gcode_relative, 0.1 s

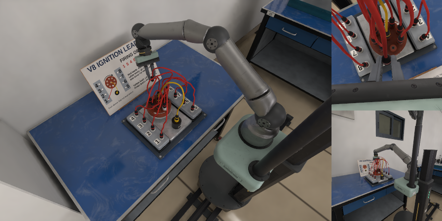R 584 174 1023, -47 16 -87, 34 94 -2, 15. Base. Camera 19 626 1768, 40 -40 -82, -70 -72 0

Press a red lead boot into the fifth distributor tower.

G91 G1 X-7.1 Y7.6 Z-3.1 A1.0 B3.1 C2.5 S0.3
